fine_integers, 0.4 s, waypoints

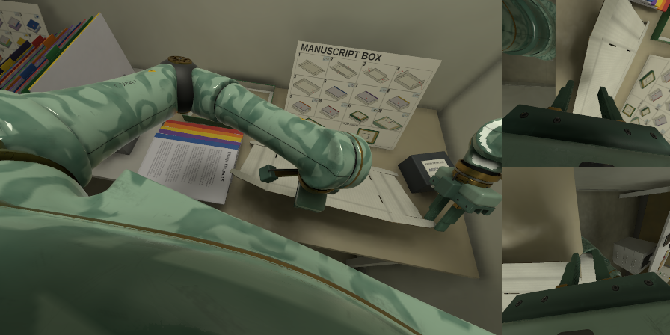R 376 -333 963, -54 -8 -84, -78 -33 54, 24. L 298 -12 1023, 18 2 -98, 97 16 19, 46. Base. Camera 89 25 1476, 41 18 -89, 41 -91 0
37613,-33254,96294,22081,-15271,-5909,2413,29751,-1224,102311,19495,22908,2084,4598,0,0,0

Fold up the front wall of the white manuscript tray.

38695,-32958,97735,21538,-14914,-6447,1433,29694,-1207,102329,19419,22977,2062,4598,-4,39,-1
